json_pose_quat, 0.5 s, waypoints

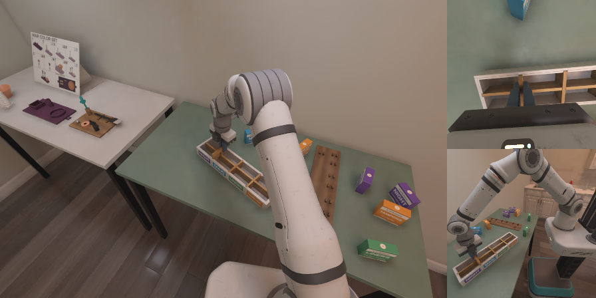R 637 258 891, 3 -2 -100, -61 -79 0, 7. Base. Camera 2 162 1588, 67 10 -74, 15 -99 0
{"arm": {"position": [0.637, 0.258, 0.891], "rotation": [0.006, 0.947, -0.321, 0.017], "gripper": 0.007}, "base": [0.000, 0.000, 0.000]}

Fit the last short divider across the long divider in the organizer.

{"arm": {"position": [0.639, 0.257, 0.877], "rotation": [0.000, 0.947, -0.321, -0.001], "gripper": 0.000}, "base": [0.000, 0.000, -0.001]}
